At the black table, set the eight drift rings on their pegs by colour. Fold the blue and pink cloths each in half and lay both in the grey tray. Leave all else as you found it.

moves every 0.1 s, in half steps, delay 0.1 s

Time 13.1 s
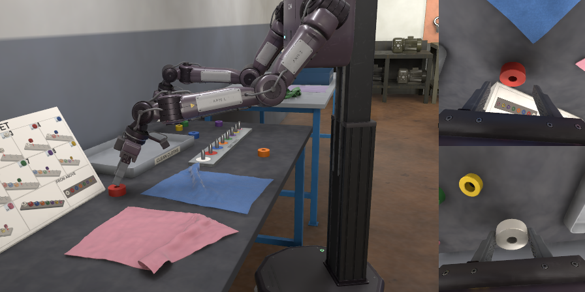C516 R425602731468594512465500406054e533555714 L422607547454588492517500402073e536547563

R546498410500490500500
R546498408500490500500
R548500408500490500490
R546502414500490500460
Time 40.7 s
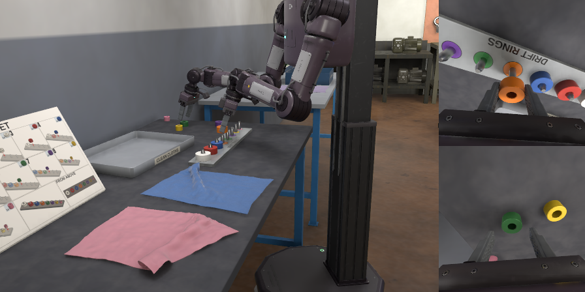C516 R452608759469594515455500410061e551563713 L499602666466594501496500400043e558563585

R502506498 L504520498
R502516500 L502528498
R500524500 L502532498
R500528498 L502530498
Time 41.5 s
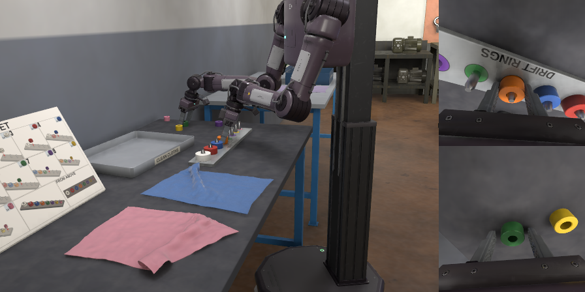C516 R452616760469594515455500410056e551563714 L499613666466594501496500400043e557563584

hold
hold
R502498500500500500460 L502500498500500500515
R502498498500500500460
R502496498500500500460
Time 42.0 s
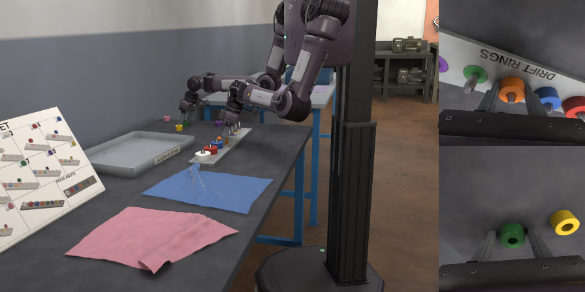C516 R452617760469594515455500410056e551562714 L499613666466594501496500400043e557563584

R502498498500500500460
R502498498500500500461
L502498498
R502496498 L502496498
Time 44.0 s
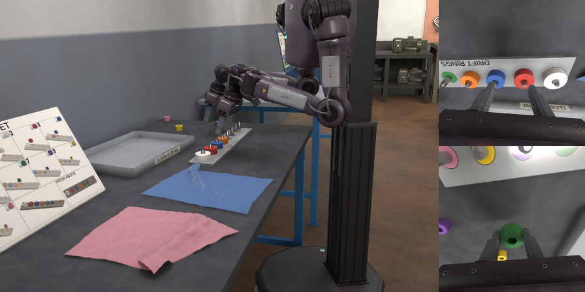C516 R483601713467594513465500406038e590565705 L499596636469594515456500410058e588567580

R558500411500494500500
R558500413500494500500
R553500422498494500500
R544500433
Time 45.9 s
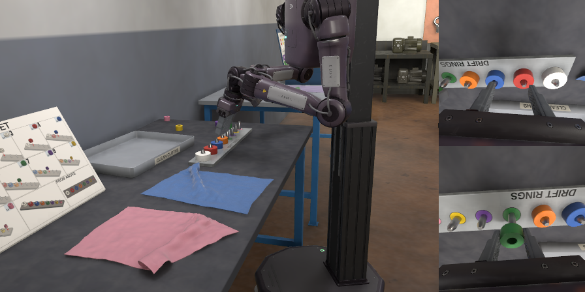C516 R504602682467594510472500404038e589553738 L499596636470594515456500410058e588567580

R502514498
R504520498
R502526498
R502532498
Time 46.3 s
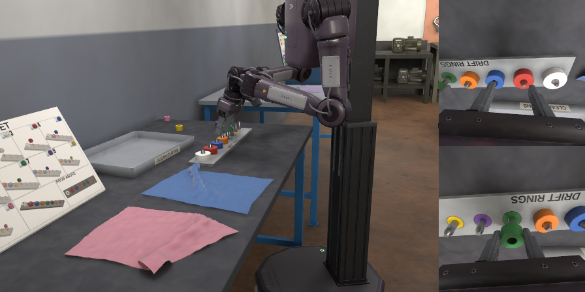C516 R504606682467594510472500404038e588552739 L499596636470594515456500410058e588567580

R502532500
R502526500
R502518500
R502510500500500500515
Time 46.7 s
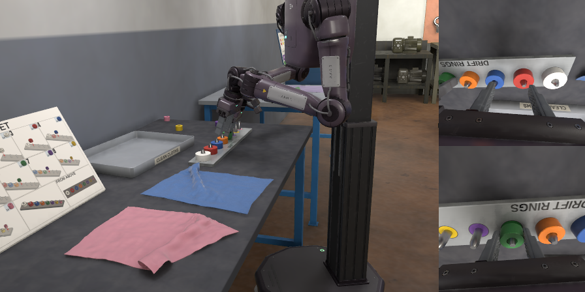C516 R504613682467594509472500404038e585552741 L499596636470594515456500410058e588567580

R502504500
hold
hold
hold
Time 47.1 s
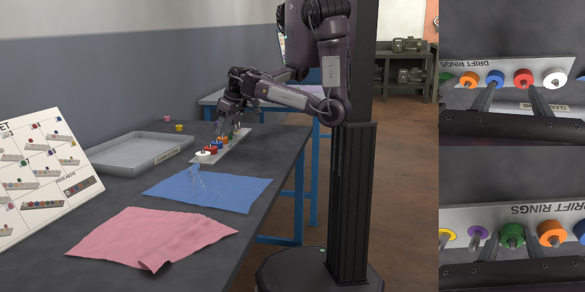C516 R504614682467594509472500404042e585552741 L499596636470594515456500410058e588567580

hold
R502496498
R502488498
R502476500
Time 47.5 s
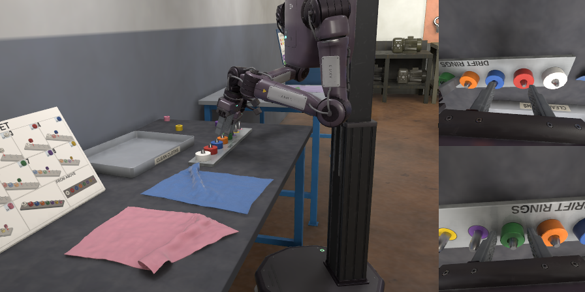C516 R504614682467594509472500404053e585552741 L499596636470594515456500410058e588567580

R502458502500502500500
R501444510500504500506
R496446528500508500500
R494458548500516500500
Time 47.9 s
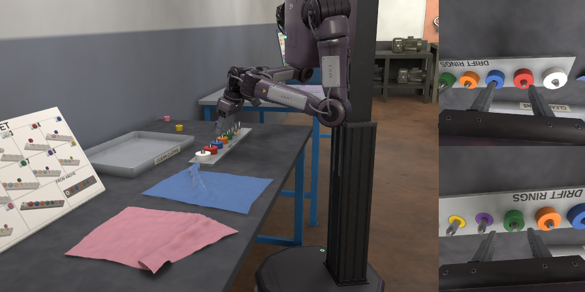C516 R503604684467594510470499405053e589552738 L499596636470594515456500410058e588567580

R490476571502522500500
R487490587502526500500
R486500595500530500500
R488502597500530500500
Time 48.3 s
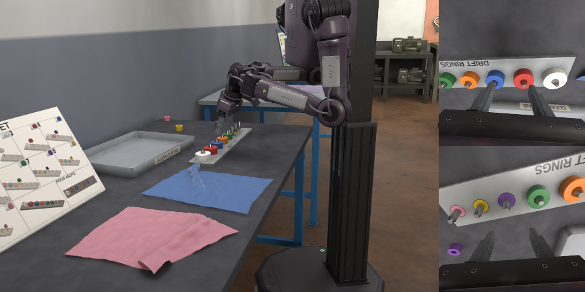C516 R501599701470594515453500412059e600555728 L499596636470594515456500410058e588567580

R488500597502530500500
R486500597502530502500
R484500597502530502500
R486500597502530500500
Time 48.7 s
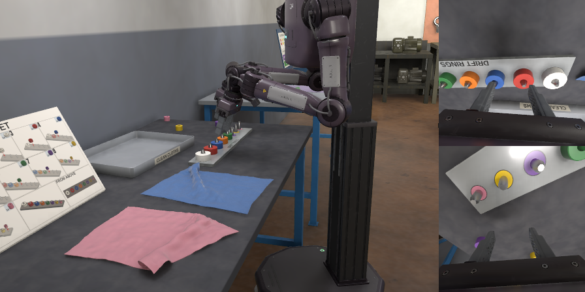C516 R498600723474594522434499425059e602559712 L499596636470594515456500410058e588567580

R486500597502530500500
R486502595500528500500
R489508587500526500500
R490516573502524500500
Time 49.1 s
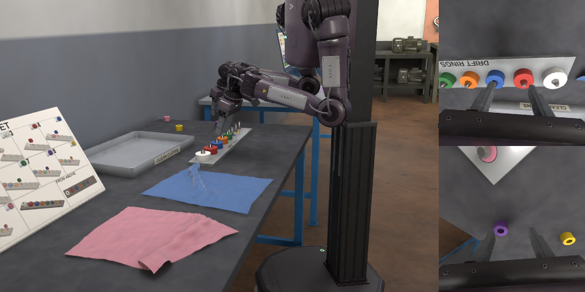C516 R494601745480594527419500441059e593564706 L499596636470594515456500410058e588567580

R493524558502520502500
R497528540502514502500
R498524522502508500500
R499514510502504500500
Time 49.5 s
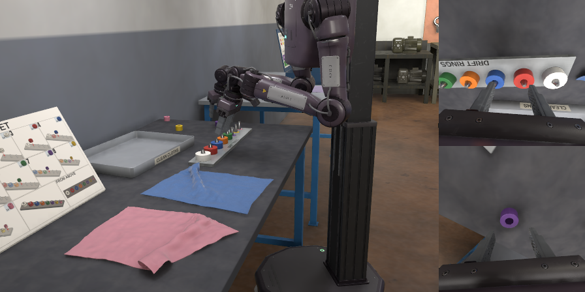C516 R493607757484594530412500452059e586565708 L499596636470594515456500410058e588567580

R500506502
hold
R502498498
hold
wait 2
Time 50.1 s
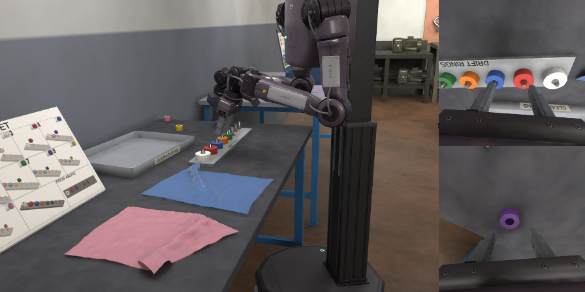C516 R492608757484594530412500453059e586565709 L499596636470594515456500410058e588567580

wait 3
R506500495
R509504493500500500492
R509514491
R509522491
R507526493
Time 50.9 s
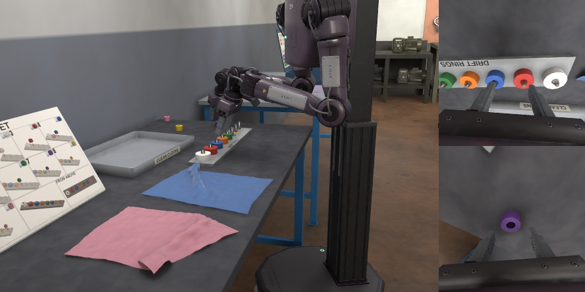C516 R494610756484594530412500453059e587565709 L499596636470594515456500410058e588567580

R504526494
R504520496
R502512498e502500504
R502504498e501500506
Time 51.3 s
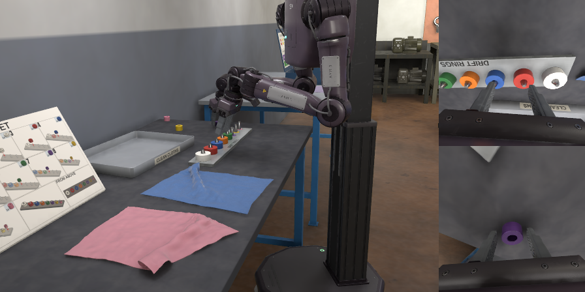C516 R494616755484594530412500453051e589564709 L499596636470594515456500410058e588567580

Re500500502
R502498498
R500498498500500500460
R500498498500500500460
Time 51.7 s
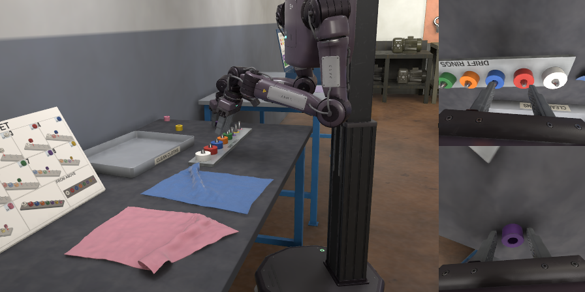C516 R495617755484594530412500453051e589564709 L499596636470594515456500410058e588567580

R502498498500500500460
hold
R502498500500500500462
hold
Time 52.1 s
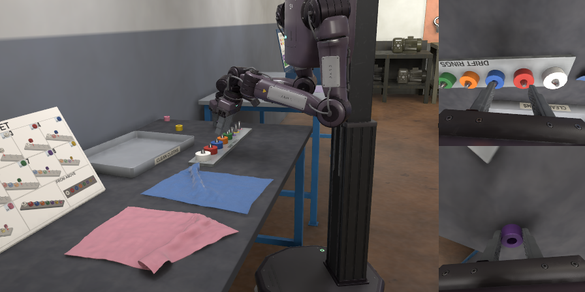C516 R494617755484594530412500453035e589564709 L499596636470594515456500410058e588567580

R502496498
R502488496
R503476494
R505458488
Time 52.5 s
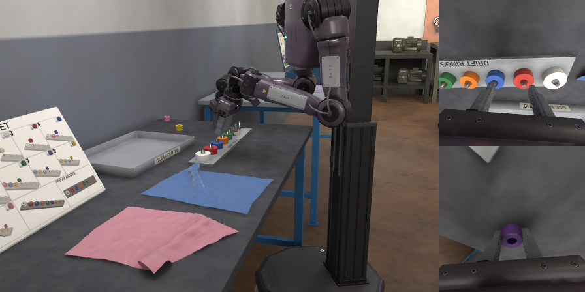C516 R494616755484594530412500453034e589564709 L499596636470594515456500410058e588567580

R508444481
R509442467500498500500
R512450451500496500500
R520470433500496500500
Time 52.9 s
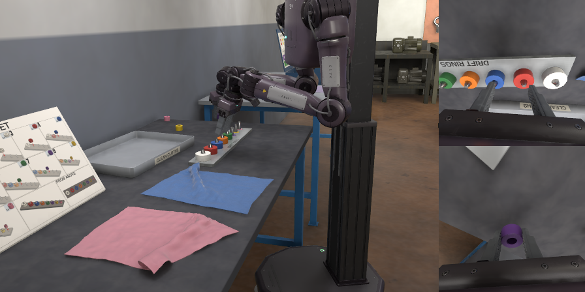C516 R495605751484594530412500453034e591564710 L499596636470594515456500410058e588567580

R523486420500494500500
R522496412500494500500
R522500410500494500500
R524500410498494500500
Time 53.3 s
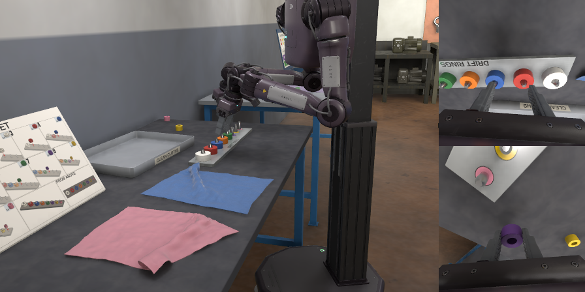C516 R499601736483594530414500450034e599559718 L499596636470594515456500410058e588567580

R524500410498494500500e495476556
R522500408500494500500e477478560
R522500408500494502500e461482559
R521500417498494500500e454488544
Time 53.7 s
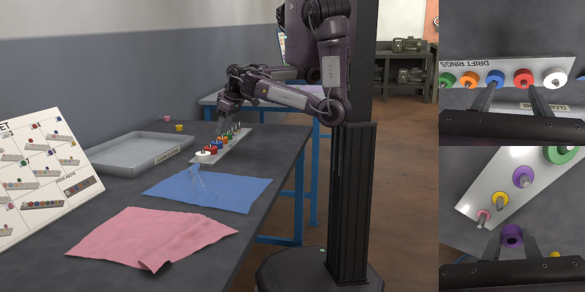C516 R505602714481594529416500445034e598552734 L499596636470594515456500410058e588567580

R518498431498496500500e456496526
R512498451
R507500468500498500500
R503500484
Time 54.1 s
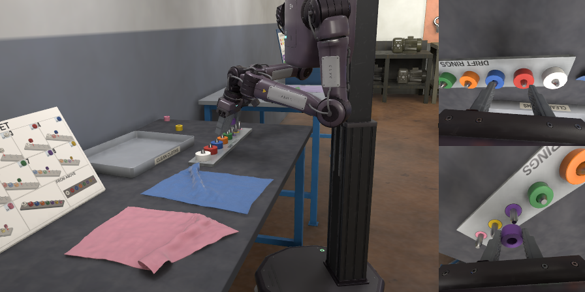C516 R509602699480594528418500443034e588550742 L499596636470594515456500410058e588567580

hold
hold
hold
R502500498
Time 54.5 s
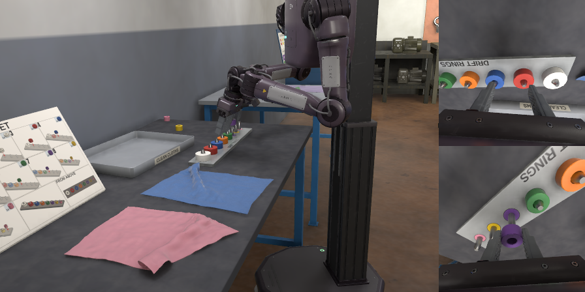C516 R509602697480594528418500442034e587551742 L499596636470594515456500410058e588567580

R502504498
R502514498
R502522498
R502526498
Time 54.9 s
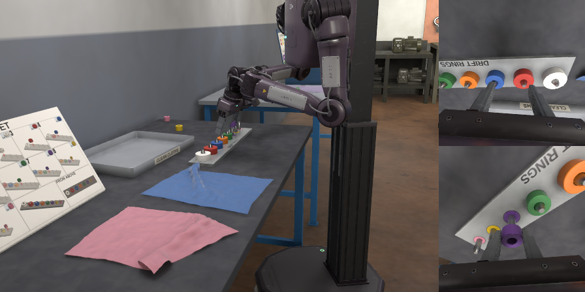C516 R509605697480594528418500442034e587550742 L499596636470594515456500410058e588567580

R502530498
R502532498
R502528498
R502518500
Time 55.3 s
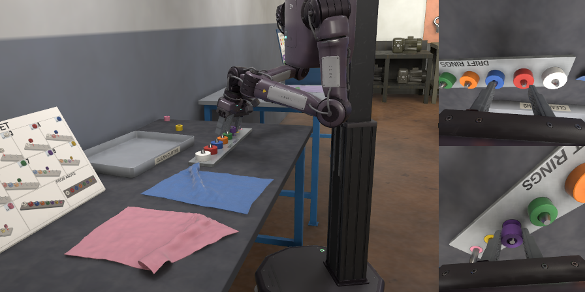C516 R509611697480594528418500442034e586550742 L499596636470594515456500410058e588567580

R502508498500500500515
R504504498
hold
hold
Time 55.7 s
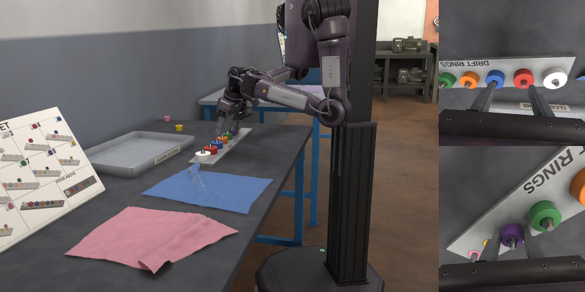C516 R509614697480594528418500442045e585551742 L499596636470594515456500410058e588567580

R502496498
R502488498
R500476500
R498458502
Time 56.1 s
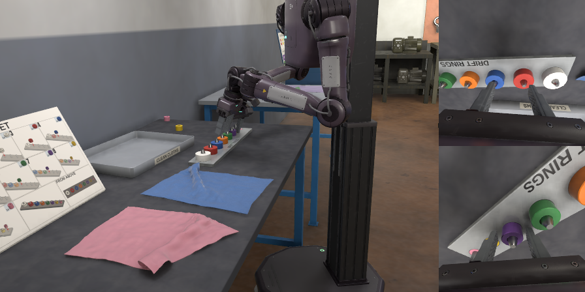C516 R509612697480594528418500442049e586550742 L499596636470594515456500410058e588567580

R492444503500500502506
R479446514
R462456527
R444474539
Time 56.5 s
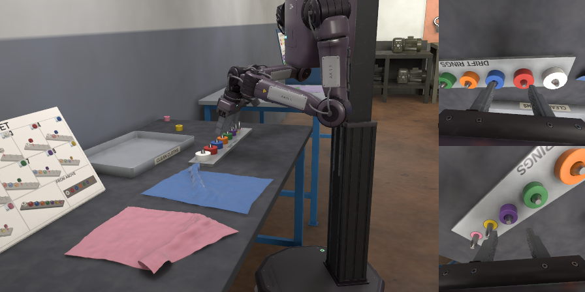C516 R505601700480594528418499442055e588552740 L499596636470594515456500410058e588567580

R430492548500502500500
R423500554
R423500554
R423498554
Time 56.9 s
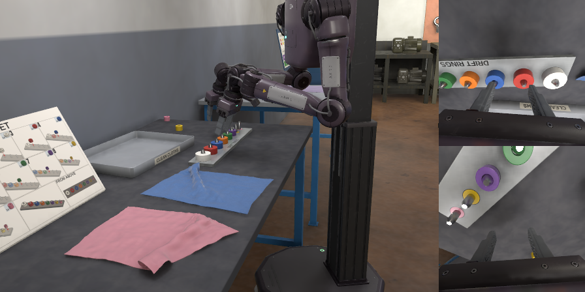C516 R489600711481594527418500443055e585559728 L499596636470594515456500410058e588567580

R423498554502502500500
R423500554
R421500553
R423500554
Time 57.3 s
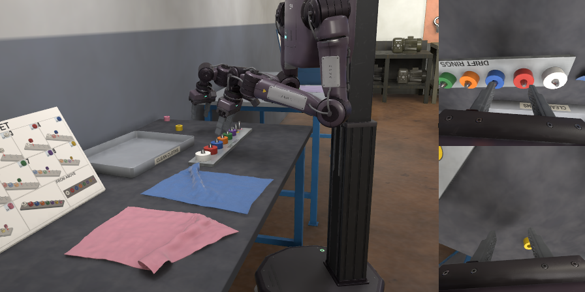C516 R471600723481594528417500444055e572564720 L499596636470594515456500410058e588567580

R425500552500502502500
R432506548
R440516543
R455524532
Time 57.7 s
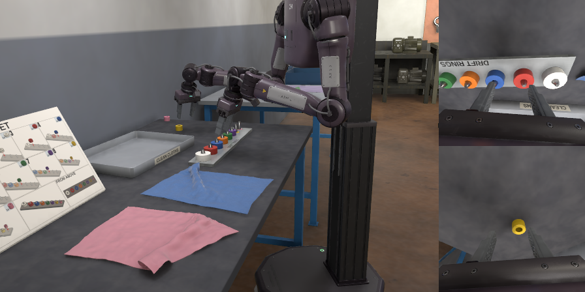C516 R455602734482594528417500445055e556563718 L499596636470594515456500410058e588567580

R470526522
R483522513
R494514505
R498506502
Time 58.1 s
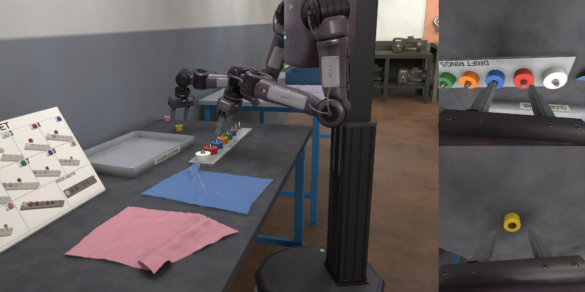C516 R448608739481594528417500445055e549561718 L499596636470594515456500410058e588567580

hold
hold
hold
R504502498500502500493
R502508498
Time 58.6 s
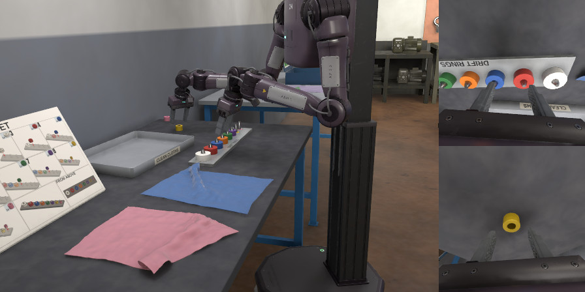C516 R448608739481594528417500445055e549561718 L499596636470594515456500410058e588567580

R502516498
R502522498
R502526498
R502526500
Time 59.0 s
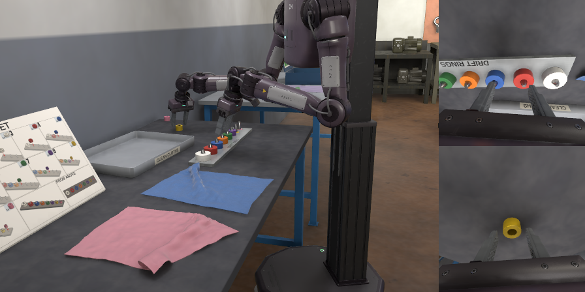C516 R448613739481594528416500445048e549561717 L499596636470594515456500410058e588567580

R502518500
R502508498
R502502498
R502500498
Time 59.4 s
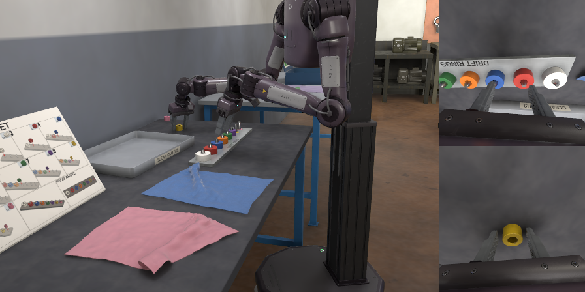C516 R448617740481594528416500445048e549561717 L499596636470594515456500410058e588567580

hold
R502498498500500500460
R502496498500500500460
R502496498502500500460
hold
R502498500500500500460
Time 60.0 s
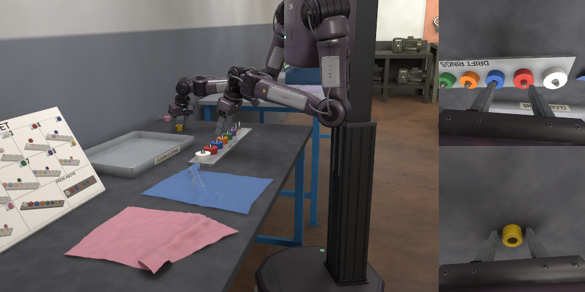C516 R448617739481594529416500445042e549561717 L499596636470594515456500410058e588567580

hold
R502492498
R504482496
R508466495
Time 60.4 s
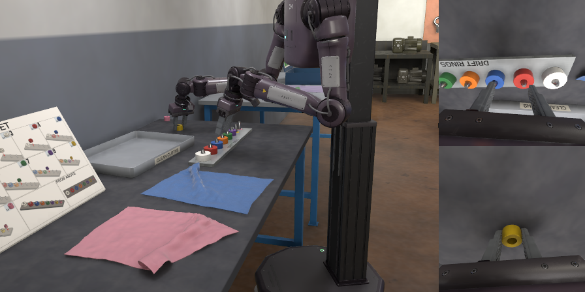C516 R448616740482594528416500445032e549561717 L499596636470594515456500410058e588567580

R515448493
R525440488
R542446481500502500500
R558462475500504500500
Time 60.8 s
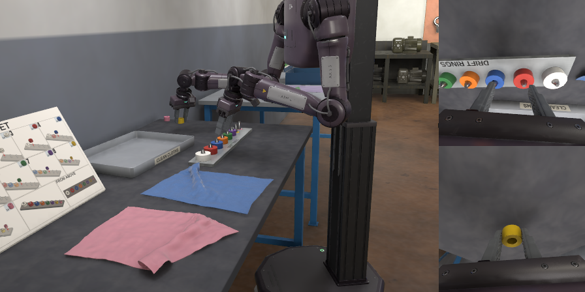C516 R450608738481594528416500445032e552562718 L499596636470594515456500410058e588567580

R573480468500506500500
R581492463500506500500
R588498461500506500500
R588500461500506500500
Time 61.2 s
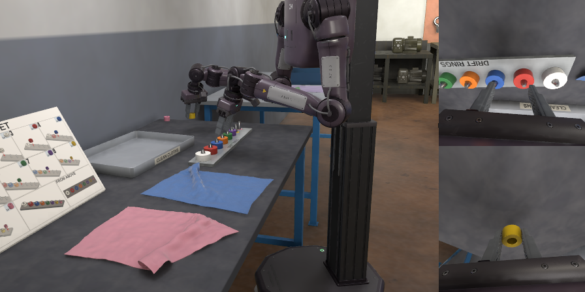C516 R466601731482594529414499448032e566564719 L499596636470594515456500410058e588567580

R588502461500506498500
R588502461500506498500e568484522
R588500461500506500500e568478526
R588500461500506500500e561470535
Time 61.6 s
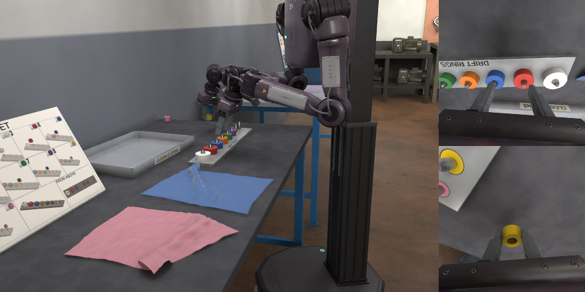C516 R486602723483594530412500452032e583561724 L499596636470594515456500410058e588567580

R588500459500506500500e553464543
R581500463500506500500e542460546
R573500468500506498500
R556500475
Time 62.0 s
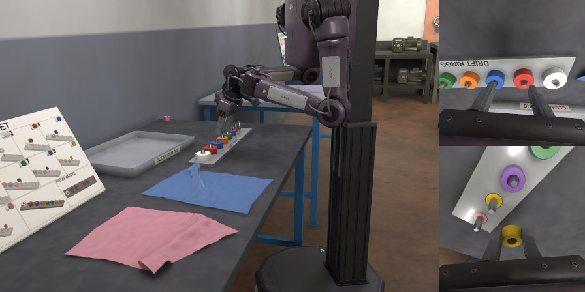C516 R503602715484594531410499456032e596553734 L499596636470594515456500410058e588567580

R538500481500502500500
R521500490
R508498497
hold
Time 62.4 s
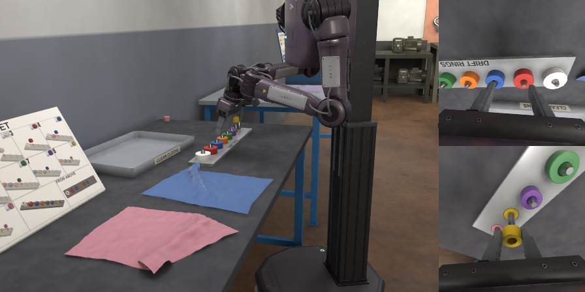C516 R513602711485594531409500458032e598547741 L499596636470594515456500410058e588567580

hold
R502502496
R502506496
R502514498
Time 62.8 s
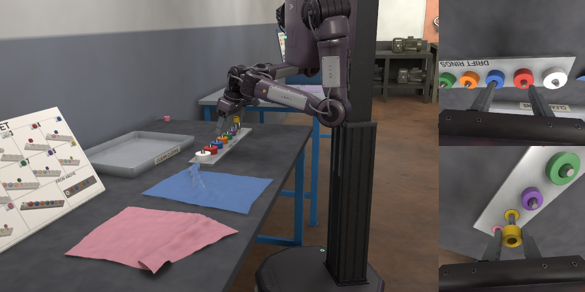C516 R514602710486594531409500458032e598547741 L499596636470594515456500410058e588567580

R502520498
R502526498
R500532498
R502532498
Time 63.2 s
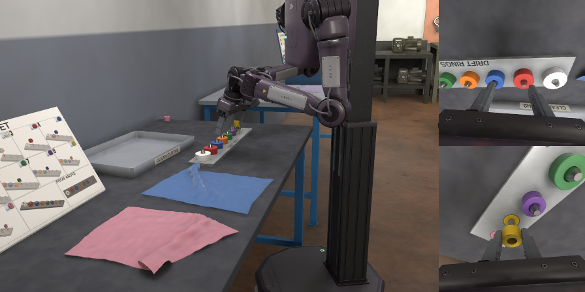C516 R514608710485594531409499458032e597547742 L499596636470594515456500410058e588567580

R502526498
R504518498
R502510498500500500514
R502504498
